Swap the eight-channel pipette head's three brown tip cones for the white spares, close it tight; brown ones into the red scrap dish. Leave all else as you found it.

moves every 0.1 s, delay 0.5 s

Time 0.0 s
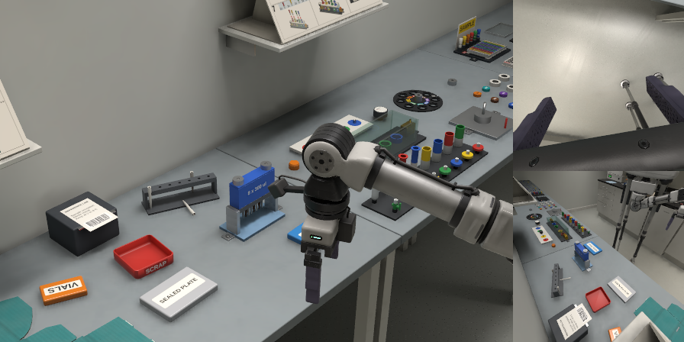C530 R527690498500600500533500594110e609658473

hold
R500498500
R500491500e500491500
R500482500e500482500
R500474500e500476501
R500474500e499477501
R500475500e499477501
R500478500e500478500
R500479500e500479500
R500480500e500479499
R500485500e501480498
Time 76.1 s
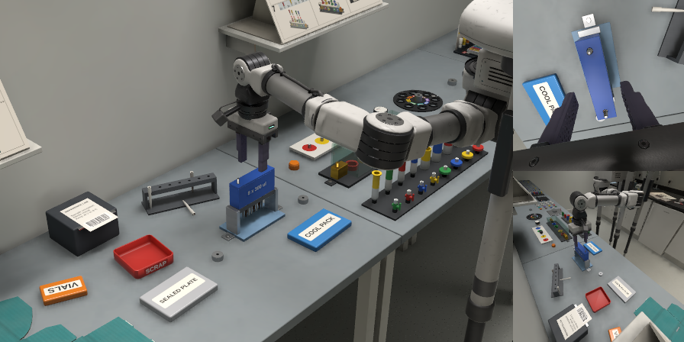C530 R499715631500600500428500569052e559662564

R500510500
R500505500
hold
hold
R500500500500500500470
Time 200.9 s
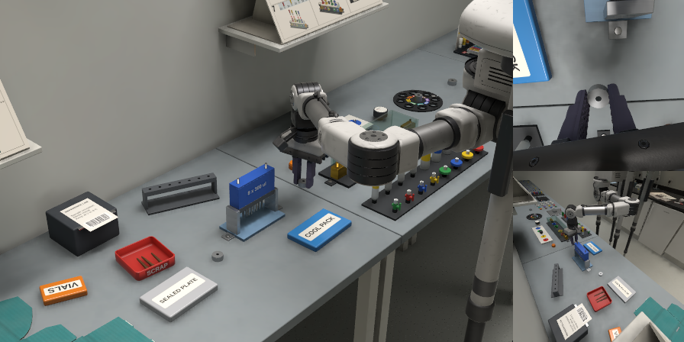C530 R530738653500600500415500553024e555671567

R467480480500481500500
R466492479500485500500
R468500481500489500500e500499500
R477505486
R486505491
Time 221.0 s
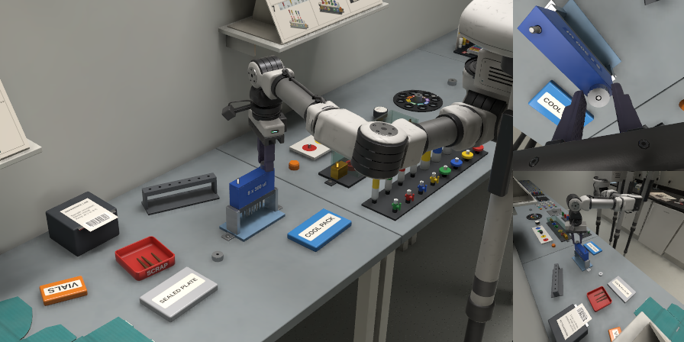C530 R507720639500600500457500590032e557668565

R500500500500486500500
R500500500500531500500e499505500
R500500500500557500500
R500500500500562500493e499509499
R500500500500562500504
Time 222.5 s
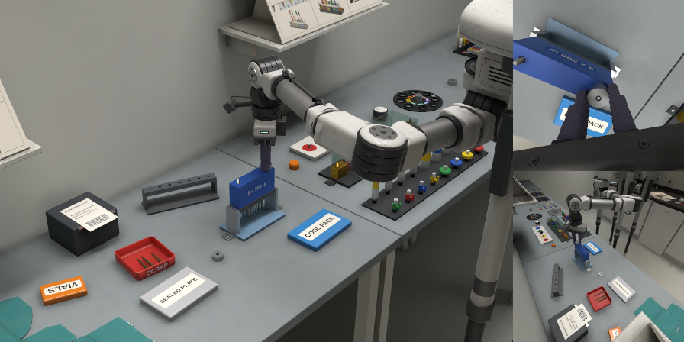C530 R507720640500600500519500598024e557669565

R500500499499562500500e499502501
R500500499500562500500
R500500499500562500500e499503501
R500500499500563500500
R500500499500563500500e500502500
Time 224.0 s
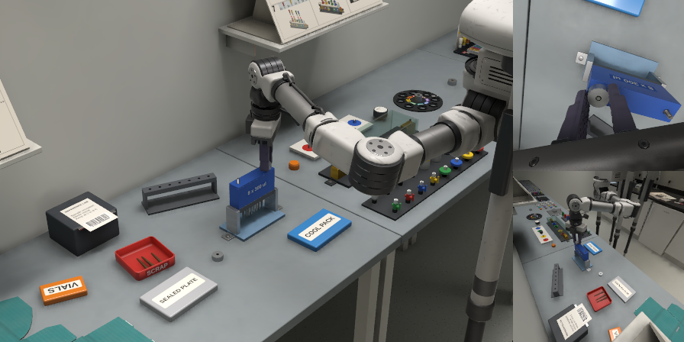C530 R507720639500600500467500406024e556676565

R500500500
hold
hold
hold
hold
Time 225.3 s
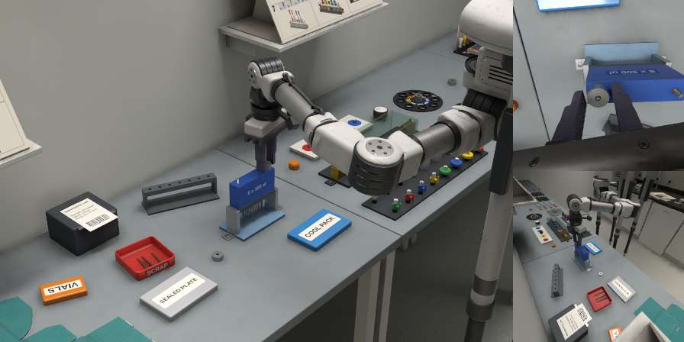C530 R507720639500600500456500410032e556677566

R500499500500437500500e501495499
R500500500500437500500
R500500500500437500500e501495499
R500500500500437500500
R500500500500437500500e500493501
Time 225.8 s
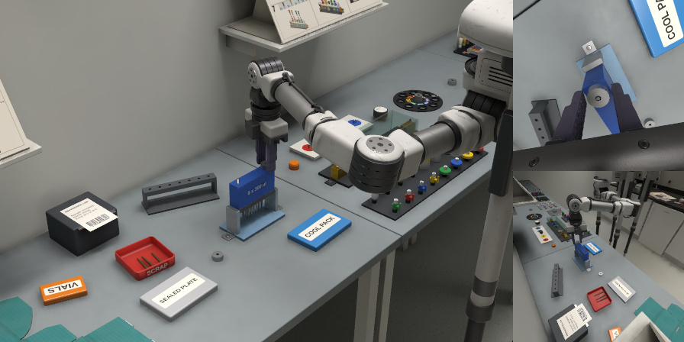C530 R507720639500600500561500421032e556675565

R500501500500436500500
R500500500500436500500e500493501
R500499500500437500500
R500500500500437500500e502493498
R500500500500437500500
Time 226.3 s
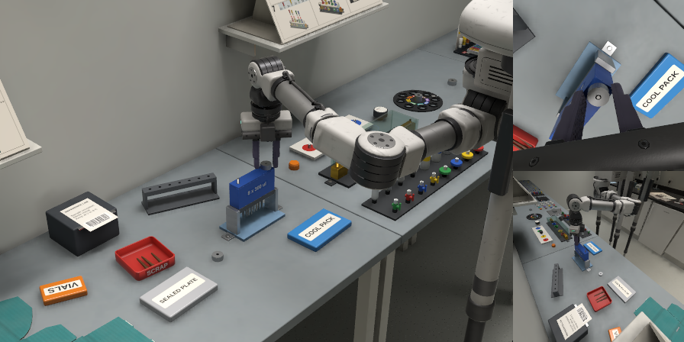C530 R507719639500600500598500519032e557673565

R500500500500437500500e501492500
R500500500500437500500
R500500500500436500500e502492499
R500500500501440501468
R500500500500461501500
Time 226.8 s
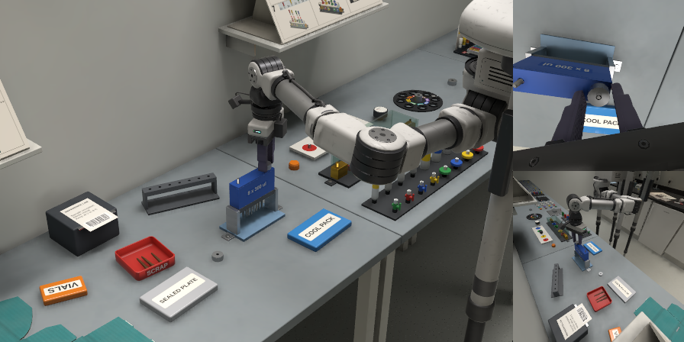C530 R507720639500600500526500597032e557670565

hold
hold
hold
hold
hold
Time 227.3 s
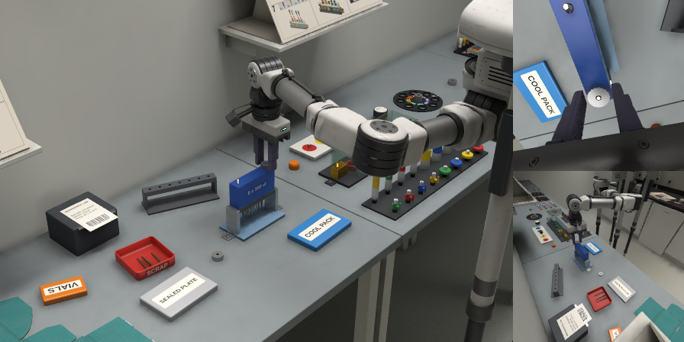C530 R507720639500600500426500567032e558666565

hold
R500500500500519499500e500500500
R500500499500538499500
R500500499500549500500e500505499
R500500500500550500500
R500500500500550500500e500504499
R500500500500549500500
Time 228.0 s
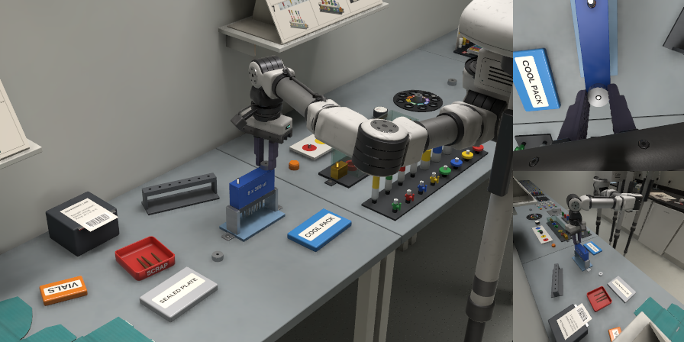C530 R507720640500600500418500557024e558666565

R500500500500549500500
R500500500500550500500e499504501
R500500499500550500500
R500500499499549500500
R500500500499549500500e500504499
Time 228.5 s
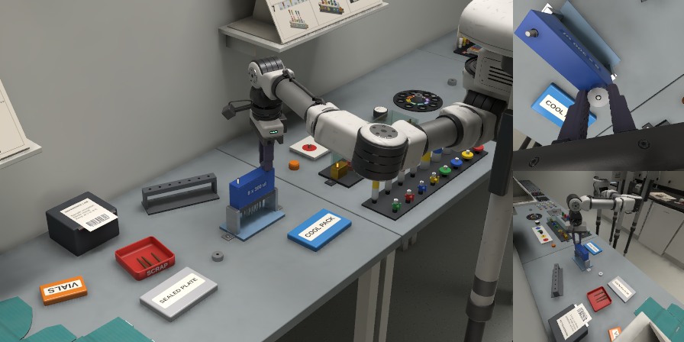C530 R507720639500600500481500598024e557669565

R500500500500550500500
R500500500500550500500e499502501
R500500500500550500500
R500500500500550500500
R500500500500549500500e500501500
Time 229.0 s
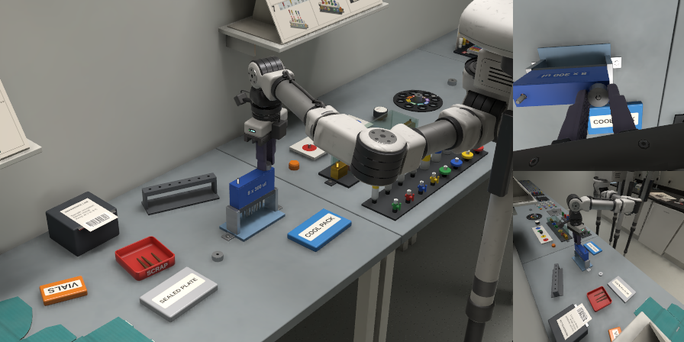C530 R507720639500600500563500578024e557671565

R500500500500549500500
R500499500500550500500
R500499500500550500500e499503501
R500500500500548501500
R500500500500484500500
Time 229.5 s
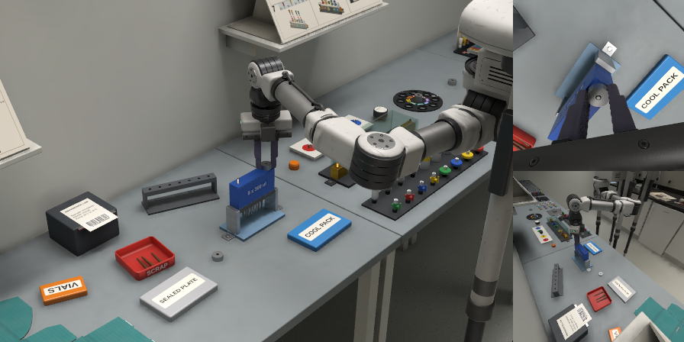C530 R507720639500600500600500501024e557674565

hold
hold
hold
hold
R500500500500500500510
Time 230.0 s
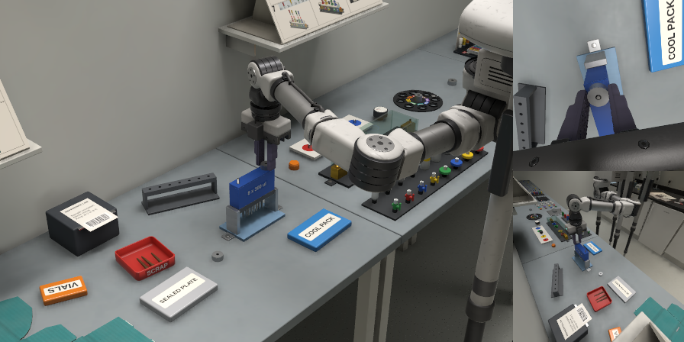C530 R507720639500600500567500426024e556675565

R500500500500500500509
hold
hold
hold
hold
hold
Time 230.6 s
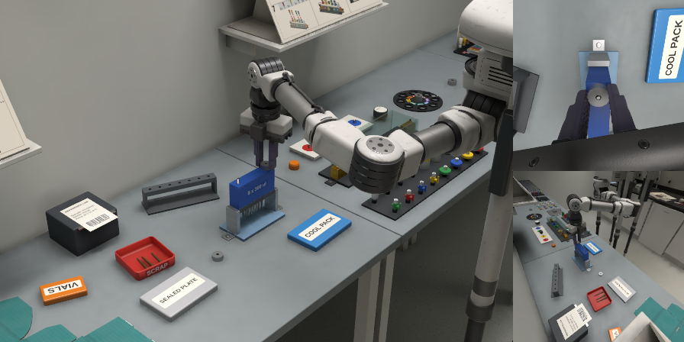C530 R507720639500600500586500449023e556675565

hold
R499495499500499500500
R498489496500497500500e502491498
R492485486500488500500e505488495
R485486475500478500508
R477491464500468500500
R472496456500461500500e510495490
R469500451500457500500e510496490
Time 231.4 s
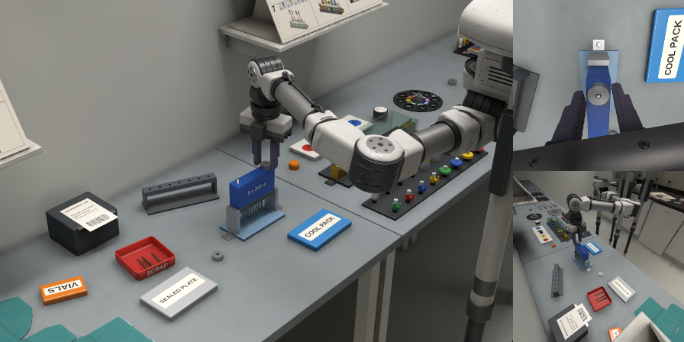C530 R507718639500600500587500450032e556675565

R469501450500455500500e507497493
R471507453499455500500e505501495
R474516457499456500500e501506498
R477529464500456500500e501512498
R481539470500457500500e500516499
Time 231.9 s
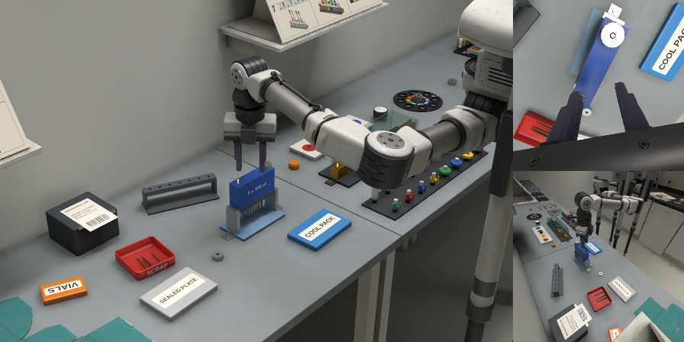C530 R496714623500600500600500498040e560671562

R486543478499459501500
R491543485499463501500
R496541493500467501500
R499538497500471500500
R500529500500478500500
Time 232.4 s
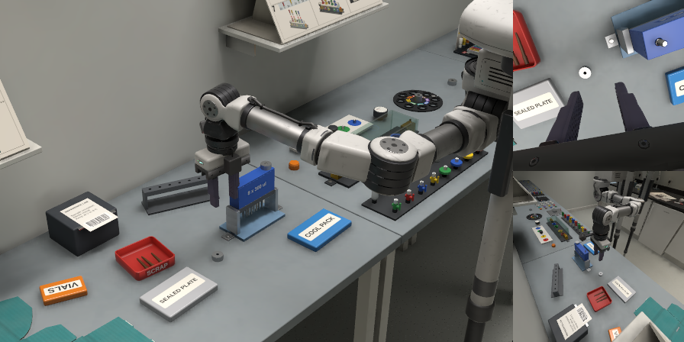C530 R483722602501600501572499569040e562673560

R499519501500485500500e501508501
R500508500e501502500
R500502500500498500500e500498500
hold
hold
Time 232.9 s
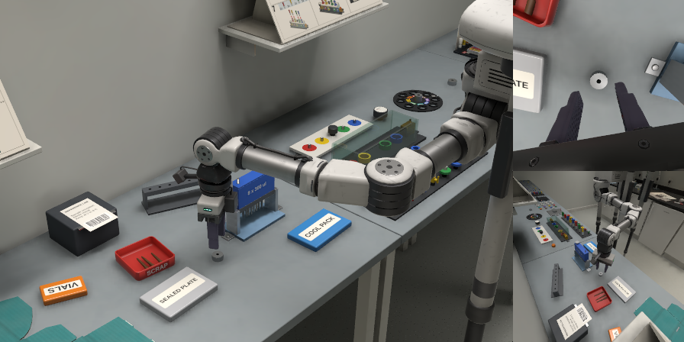C530 R480743596501600500520500598040e562684559

hold
hold
R500503500
R500507500
R501512500
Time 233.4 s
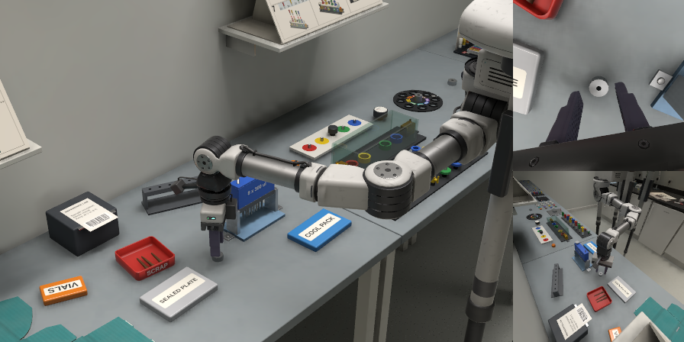C530 R479746596501600500511500599040e562686560

R501514500
R500513500
R500509500
R500505500
hold
hold
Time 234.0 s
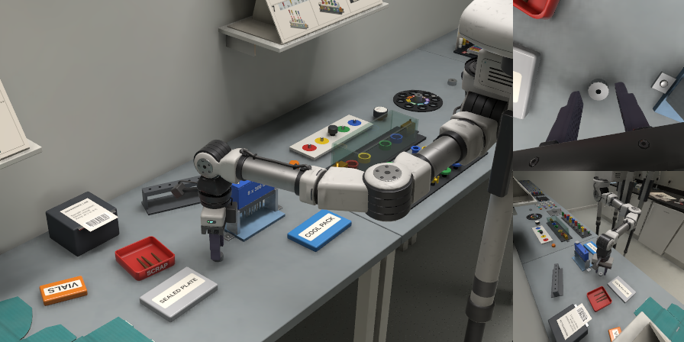C530 R480750596501600500511500599040e562687560

R500500500500499500475
hold
hold
hold
hold
hold
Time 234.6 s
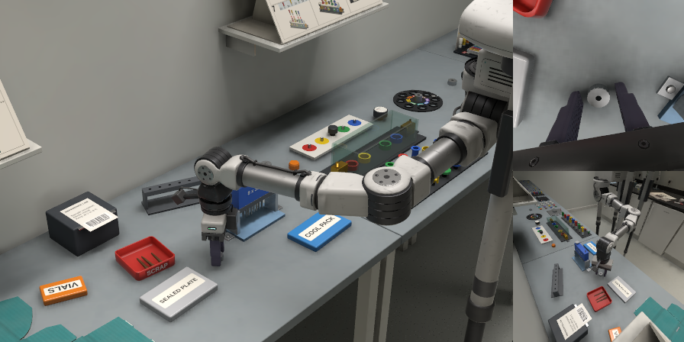C530 R480753596501600500511500599040e562690560

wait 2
R500493500
R500485500500497500500
R500471500500488500500
R500461501500477500500e500479498
R501452502500463500500e500475498
R502449504500451500500e498474500
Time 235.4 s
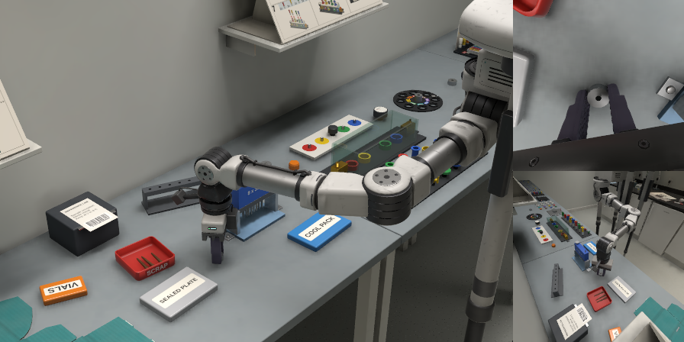C530 R480753596501600500510500599024e562690560

R503449507500445500500e499476501
R504449512500443500500e498475503
R507454517500442500500e498478504
R509460523500442500500e496481506
R512470531500443500500e497483506
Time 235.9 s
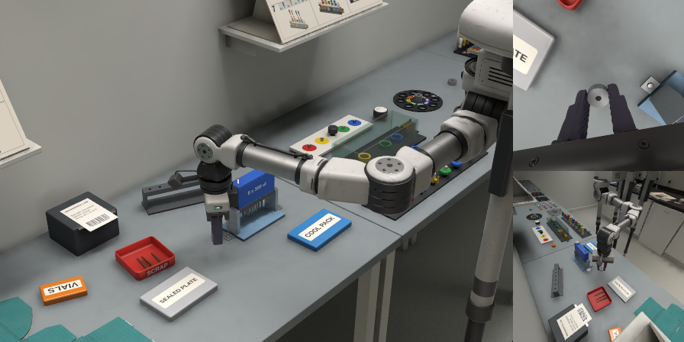C530 R480737596500600500479500598024e562682559

R515481537501446500500e495487507
R517493539501456500500e494495507
R515500536501468500500e495497506
R511505527500482500500e496499505
R507505517e496502504
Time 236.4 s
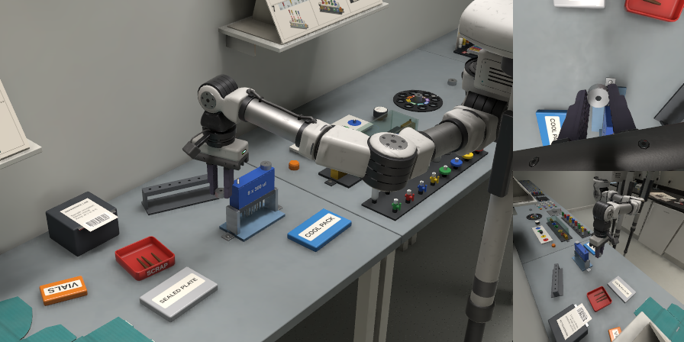C530 R483713603500600500407500536024e561670561

R504504508
hold
hold
hold
R500504500500497500500
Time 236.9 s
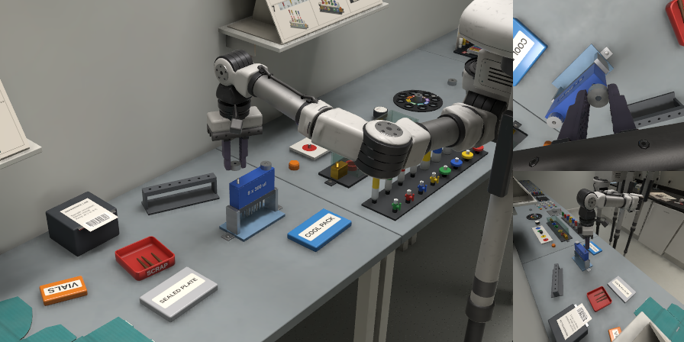C530 R490709621500600500405499470024e558666564

R500509500500493500500
R500515500500491500500
R500518500500490500500
R500516500500493500500
R500512500
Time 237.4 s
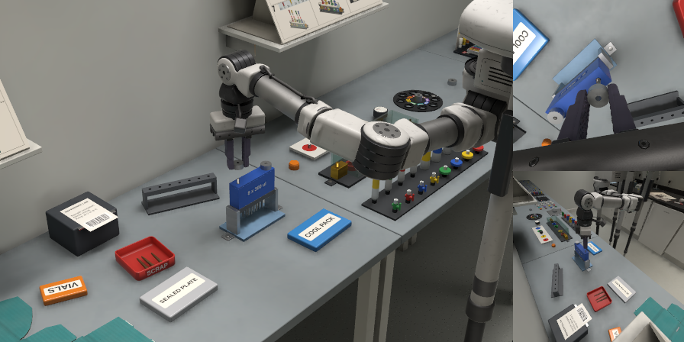C530 R491710623500600500405500468024e558667565

R500508500500499500500
R500506500
hold
hold
R500501500500524500504e500499500
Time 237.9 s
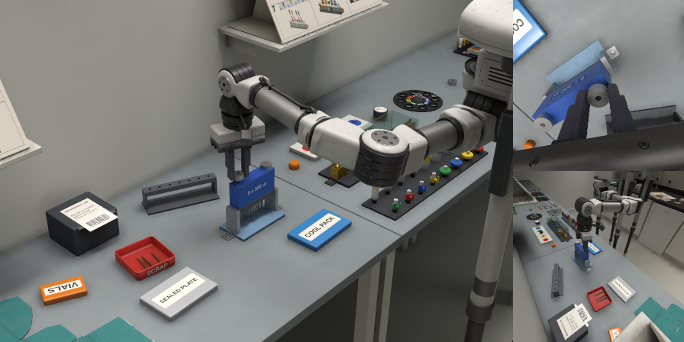C530 R491717623500600500410500456024e558671564

R500501500500549500500
R500501500500562500500e500500500
R500501500500563500500
R500501500500563500500e501501499
R500501500499563500500
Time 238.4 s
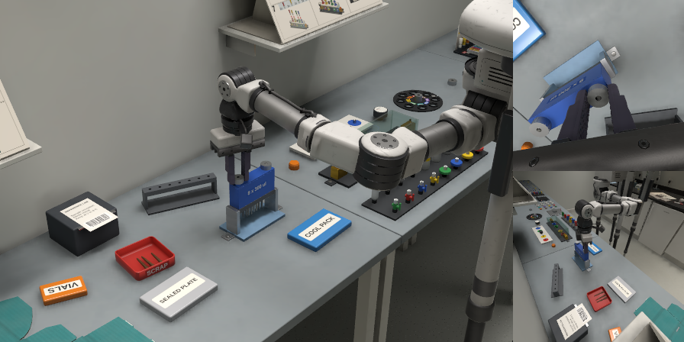C530 R491719623500600500410500457024e558673564

R500501500499563500500
R500501500500562500500e500502500
R500501500500562499500
R500501500499563499500e498500502
R500501500499563500500
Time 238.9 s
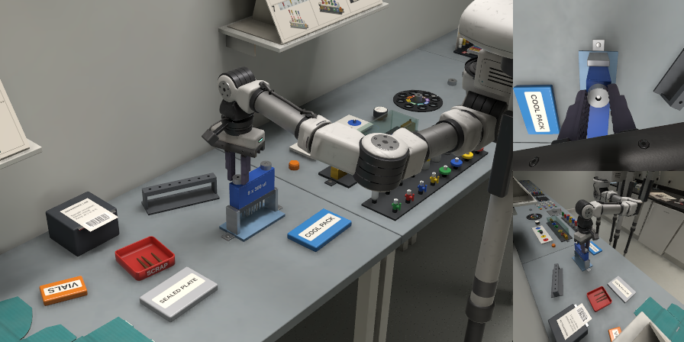C530 R491719623500600500419500558024e558673564

R500501500500562500500e500501500
R500501500500562500500
R500501500500563500500e501500499
R500501500500563500500
R500501500499562500500e500500500
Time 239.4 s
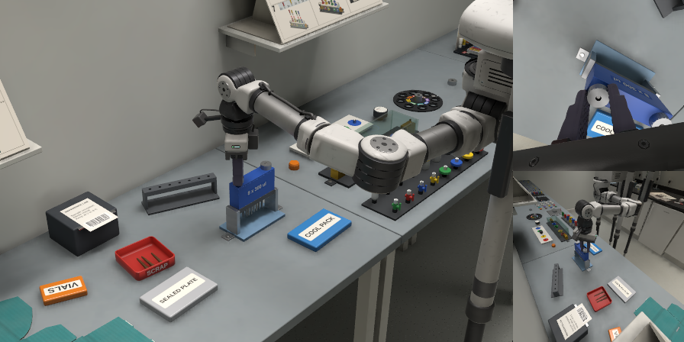C530 R491719623500600500515500599024e558674564

R500501500499562500500
R500501500500563500500e500499500
R500501500500563500500
R500501500500562500500
R500501500500562500500e501501499
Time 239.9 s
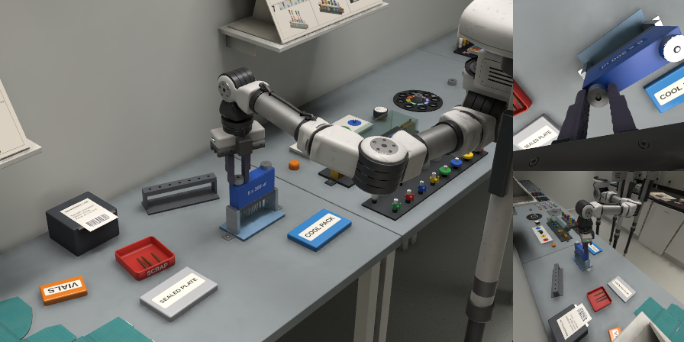C530 R491719623500600500595500532024e558675564

R500501500500563500500
R500501500500563500500e501499499
R500501500500562500500
R500501500499562500500
R500501500499558500510e499501501
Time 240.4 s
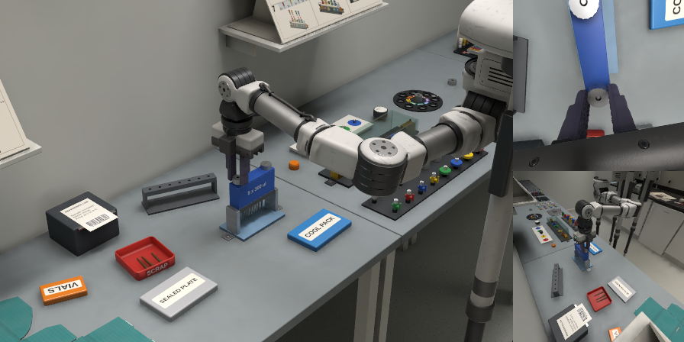C530 R491719623500600500572500430024e558676564

R500501500500538499508
R500501500500516499500
hold
R500500500
hold
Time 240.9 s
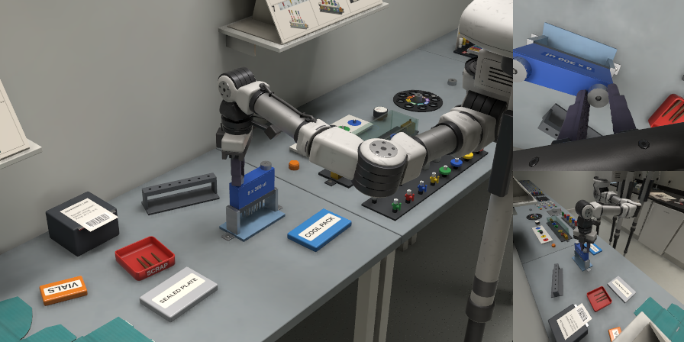C530 R491719623500600500471500404024e558676564

hold
hold
hold
R500500500500476501500
R500500500500451501500e500498500
R500500500500438500500
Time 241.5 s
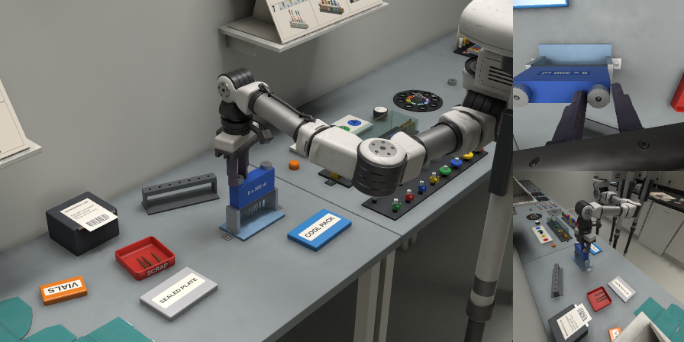C530 R491720623501600500449500414032e557676564

R500499500500438500500e499497501
R500499500501438500500
R500500500500438500500e500498500
R500501500500438500500
R500500500500438500500e499497501
R500500500500437500500
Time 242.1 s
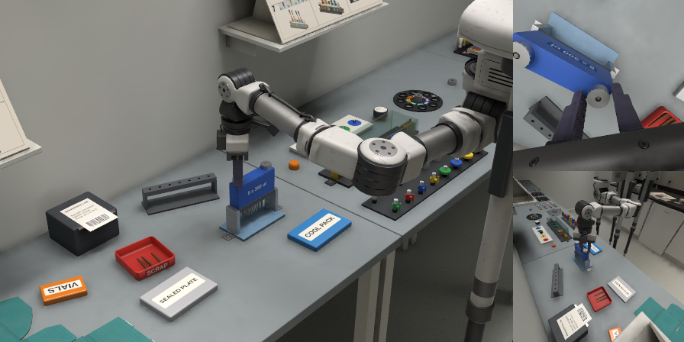C530 R491720623500600500512500401032e558676564

R500500499500437500500e500497500
R500500500500438500500
R500500500500438500500e500497500
R500499501500438500500
R500499500500438500500e500497500
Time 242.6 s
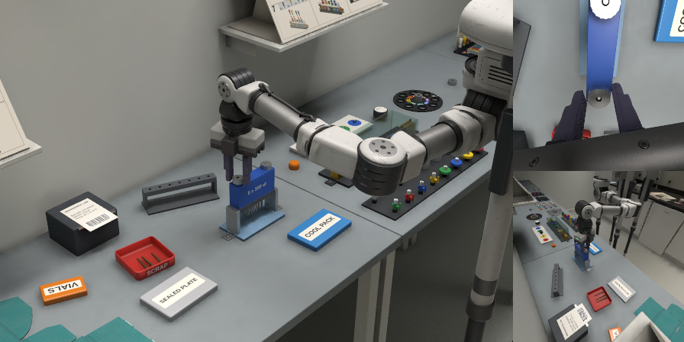C530 R491720623500600500594500465032e558676564

R500500500500438500500
R500500500500437501500e500497500
R500501500500437501500
R500500500500438500500e500497500
R500499500501438500500
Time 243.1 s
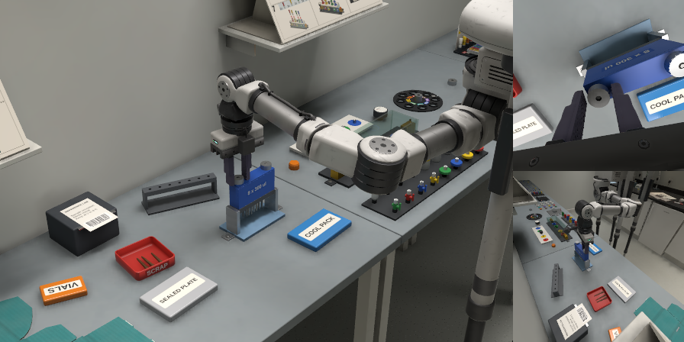C530 R491719623500600500574500567032e558675564

R500500500500438500500e501496500
R501501500500437500500
R500500500500437500500e500498500
R500498500501438500500
R500500499500438500487e500496500
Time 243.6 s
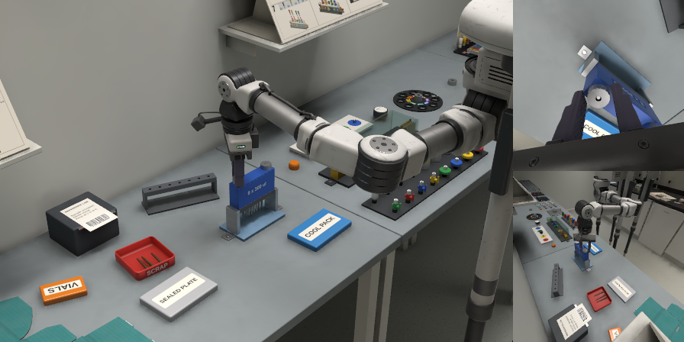C530 R491719623500600500474500597032e558674564

R500501500500438500500
R500500501500446500500e501495500
R500500500500486500500
R500500500500531500500
R500500500500557500500e499502500
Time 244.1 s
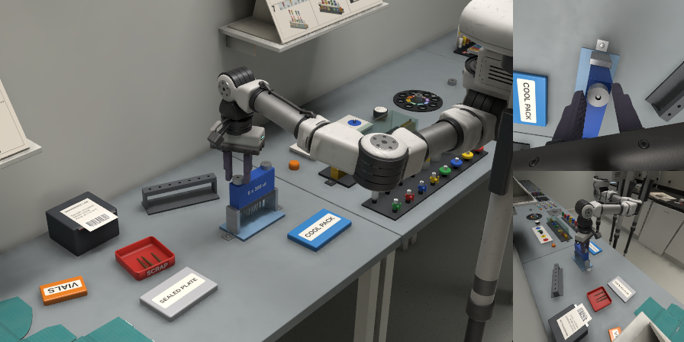C530 R491719623500600500402500521032e558673564

R500500500500562500493
R500500500500562500504e501500499
R500500500500563500500
R500500500500563500500e500502500
R500500500500562500500
